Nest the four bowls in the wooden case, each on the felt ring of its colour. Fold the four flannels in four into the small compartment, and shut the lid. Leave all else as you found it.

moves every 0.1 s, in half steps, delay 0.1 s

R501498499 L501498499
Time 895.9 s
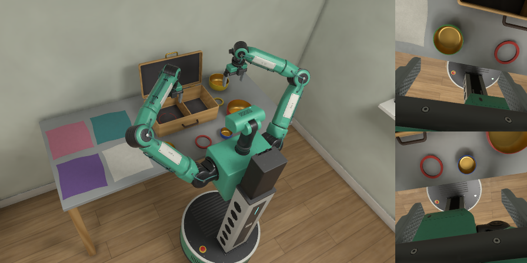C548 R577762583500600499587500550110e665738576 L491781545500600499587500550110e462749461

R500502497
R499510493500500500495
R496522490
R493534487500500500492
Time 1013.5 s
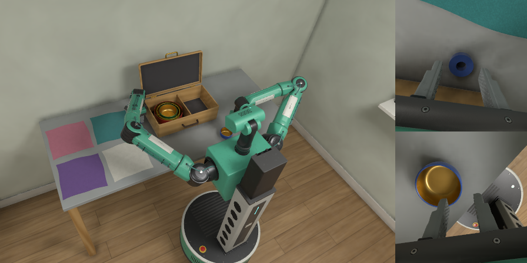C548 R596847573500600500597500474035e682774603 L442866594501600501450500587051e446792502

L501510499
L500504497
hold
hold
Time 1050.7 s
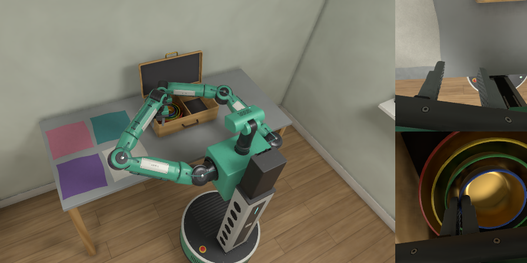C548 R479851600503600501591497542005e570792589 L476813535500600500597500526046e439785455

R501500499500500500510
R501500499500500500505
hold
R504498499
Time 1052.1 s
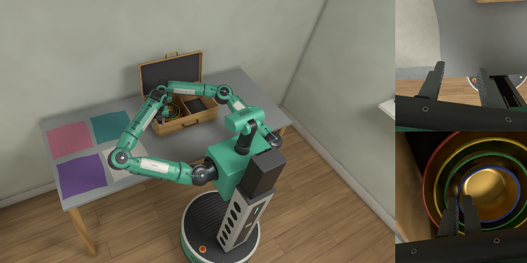C548 R479845600503600501591497542009e570790588 L476813535500600500597500526046e439785455

R507448496500504503500
R513440496500510503505
R523434495500516503500
R533434494500520503503
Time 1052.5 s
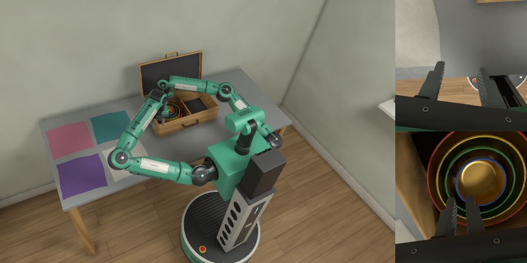C548 R480835599502600501593498538014e572785587 L476813535500600500597500526046e439785455

R554448497500526503500
R574466498499532501503
R588482498499534501500
R592490497499534501503
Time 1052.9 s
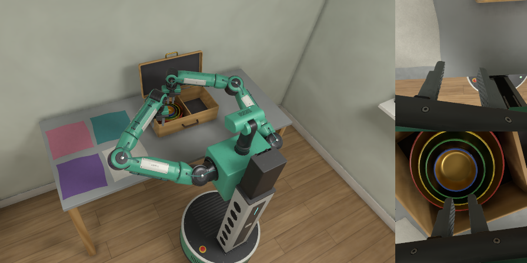C548 R493825599500600501599500517020e584776593 L476813535500600500597500526046e439785455

R593494498499534499500
R593494498499534499503
R591494498500534500500e584472521
R591496498500534500503e581474515
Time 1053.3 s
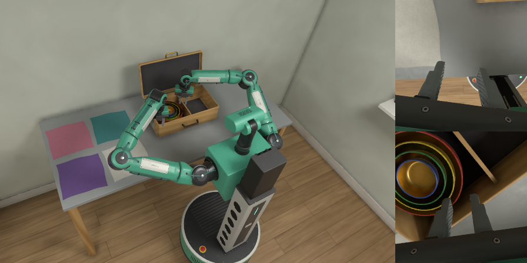C548 R515824599500600501599501488026e609767602 L476813535500600500597500526046e439785455

R592494497499534499500e583478514
R593494498499534499503e583482511
R592494500500534500500e585484507
R591496498500534500503e582488504
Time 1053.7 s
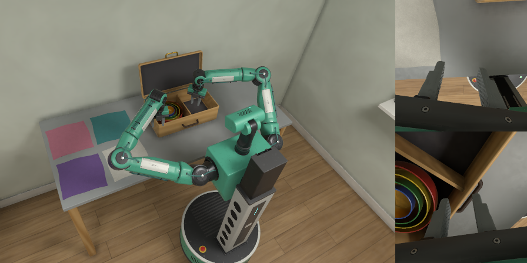C548 R535823598500600501593501462032e628762604 L476813535500600500597500526046e439785455

R591494498497534500500e584488499
R591494498497534500500
R592494500500534500500
R591494498500534500505
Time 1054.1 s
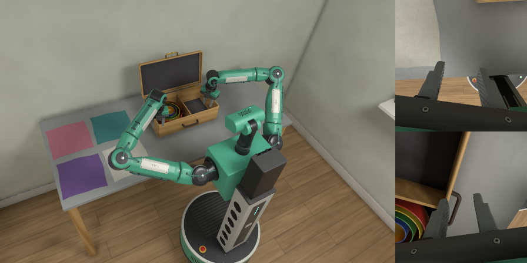C548 R554822598499600500580501440035e648760604 L476813535500600500597500526046e439785454

R585494498499532499500
R578496499499528499500e570500485
R569496499499526499500
R562496497501522499503
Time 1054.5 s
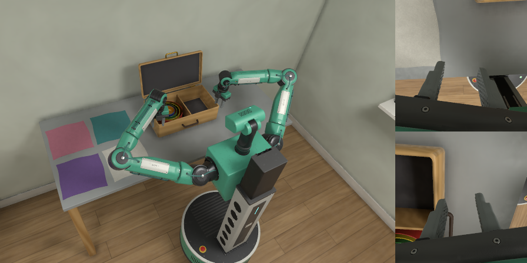C548 R571821598499600500564500423040e665760601 L476813535500600500597500526046e439786455

R552496498501520499500
R545496499500516500500
R537496499500512500500
R528498498500510500500
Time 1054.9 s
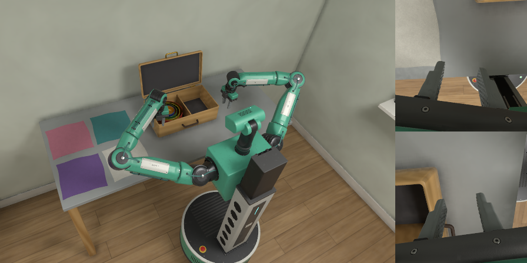C548 R581821598500600500554500416043e675763598 L476813535500600500597500526046e439786455

R520498498500508500500
R513498499
R507498499499502499500
hold
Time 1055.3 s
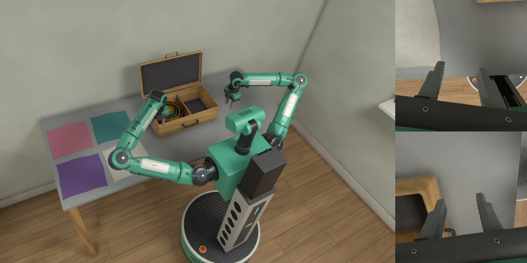C548 R584821598500600500550500414043e678764598 L476813535500600500597500526046e439786455

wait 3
R501500499
R499500499
Re497494497
hold
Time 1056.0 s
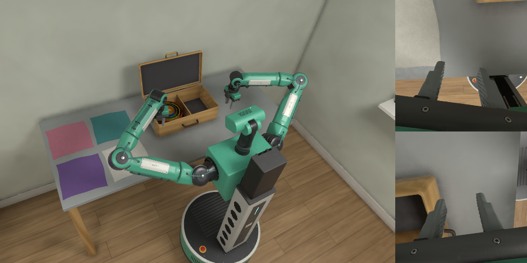C548 R584821598500600500550500414043e677763598 L476813535500600500597500526046e439786455

hold
hold
B500504500
B500511500
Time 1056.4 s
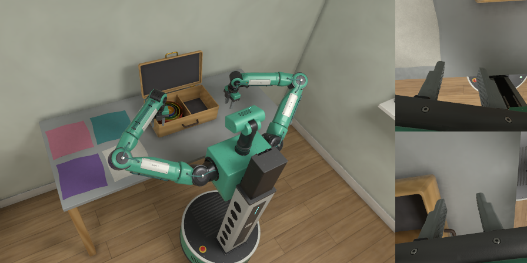C548 R584821598500600500550500414043e677763597 L476813535500600500597500526046e439786454

R500498497 B501519500
B502527500
B502534500
B502540500
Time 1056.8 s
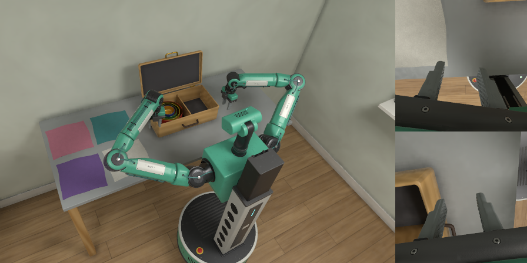C548 R576821594500600499550500414043e667763592 L468813531500600500597500526046e429786449

B502547501
B502552501
B502557500
B503562500
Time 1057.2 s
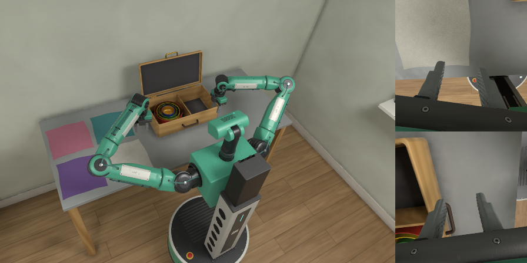C548 R557821584500600500550500414043e647763582 L449813521500600500597500526046e409786439

B503566501
B503568501
B503569500
B503570500
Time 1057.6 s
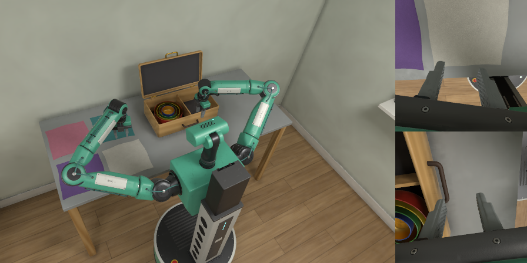C548 R530821570500600500550500414043e620763568 L422813507500600500596500526046e382786425

B503570501
B503570501
B503568501
B503565500
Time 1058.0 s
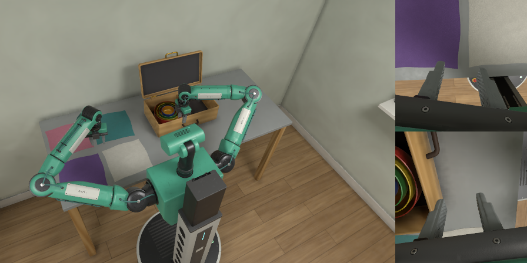C548 R503821556500600500551500414043e593763554 L395813493500600500596500526046e355786410

B503562500
B503558500
B502553501
B502547501
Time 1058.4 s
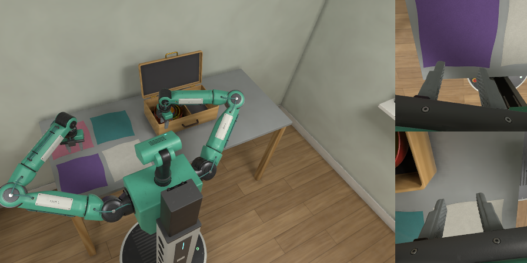C548 R479821543500600500551500414043e570763542 L371813480500600501596500526046e332786398

B502541500
B502534500
B501527500
B501519500
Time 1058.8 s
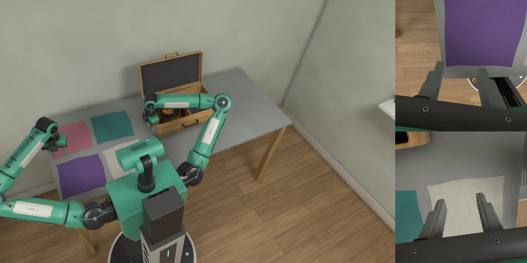C548 R463821535500600500551500414043e556763535 L356813472500600501596500527046e319786391

B500511500
B500504502
B500501513
B500500529
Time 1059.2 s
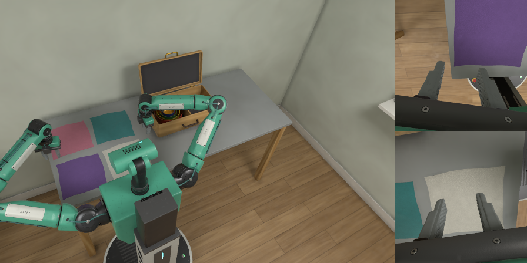C548 R459821533500600500551500414043e552763535 L352813469500600500596500527046e316785387

B500500540
B500500539
B500500526
hold
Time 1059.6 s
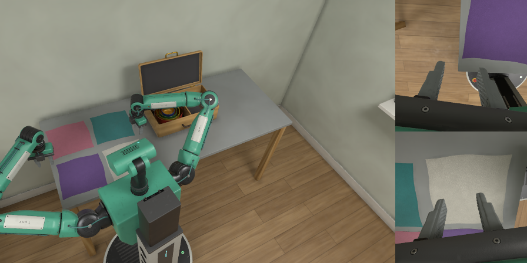C548 R446821531500600500560500420043e538763542 L346813456500600501593500538046e320786370

hold
hold
hold
hold
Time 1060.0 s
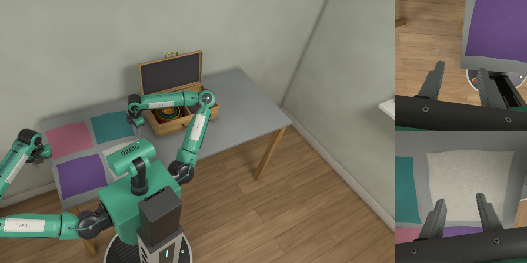C548 R446821531500600500561500421043e538763542 L346813455500600500592500538046e320786370

L506500500500502500500
R503500500 L511500506500506500500
R504504499 L518502511500510500500
R503506497500502500500 L523504517500514500500
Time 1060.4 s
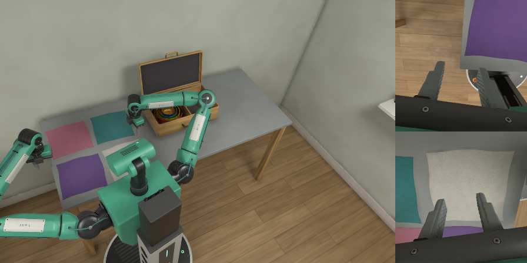C548 R446821531500600500561500421043e538763543 L347813456500600500594500535046e320785372

R503506497 L532508523500520500500
R504508499 L540510526500524500500
R506510497500502500500 L548512532500528500500
R507510496 L552512536500532500500e503482551
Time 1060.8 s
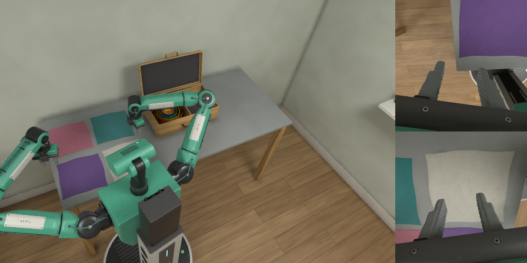C548 R446823531500600500560500420043e538764543 L355816461500600500598500520046e320783380

R506512497500502500500 L555514539500534500500
R506516497500504500500 L555514539501536501500
R507518496 L555514539500536500500
R509520495500504500500 L555514539501534499500
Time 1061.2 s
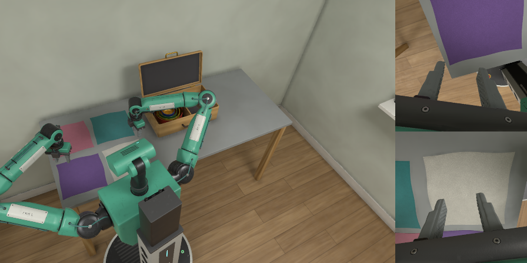C548 R447826530500600500558500419043e539765543 L365819469499600500600501497046e320780390

R509520495 L555514539501534499500e509492563
R507522493501504501503 L555514539500534500500e513488564
R507524493501504501500 L555514539500534500500e514492566
R509524495500504500500 L555514539501536499500
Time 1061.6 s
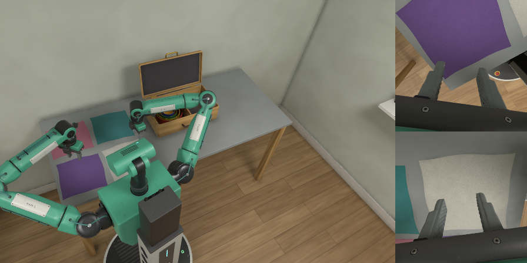C548 R449831529500600500556500417046e540766544 L378822479500600500595500468046e323777408

R507524496500504500500 L554514538501536499500
R507522496500504500500 L554514538500534500500
R507520493500504500500e501502501 L555514539501534501500
R507518493500504500500e501502501 L555514539501534501500
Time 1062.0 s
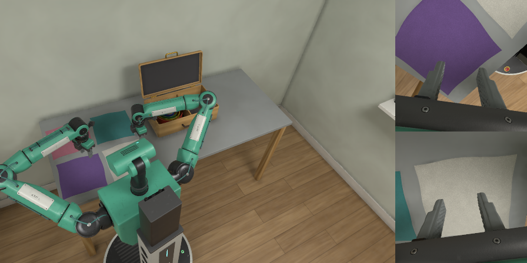C548 R450837529500600500553500415046e541768545 L390826488500600500583500444046e328778423

R506516495500504500500e500504503 L554516538500536500500
R504516496e501506504 L554516538501536499500
R504514496500502500500e498506504 L554520538501534499500
R504512496500502500500e500504503 L552524536500532500500
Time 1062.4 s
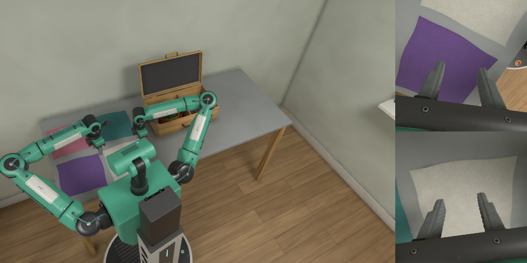C548 R451841528500600500551500414046e541769545 L402830497500600500564500423046e334780437

R504510496500502500500 L547538530500526500500
R503508497500502500500 L534548523501516499500e518520540
R502506496 L521546514501510499500
R500504494 L513538505
